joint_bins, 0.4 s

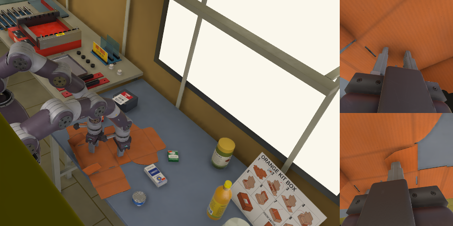R joints -15 74 17 54 0 34 16, 539 -56 24, 1 0 -100, -1 -100 0, 0. L joints -21 47 61 46 0 25 -25, 436 44 15, 0 0 -100, -72 -70 0, 39. Torso joints 724. Base. Camera -56 -1058 1358, 49 58 -65, 84 -52 17

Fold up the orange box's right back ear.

143 86 138 161 128 127 113 0 128 128 128 128 128 128 128 106 128 128 128 128
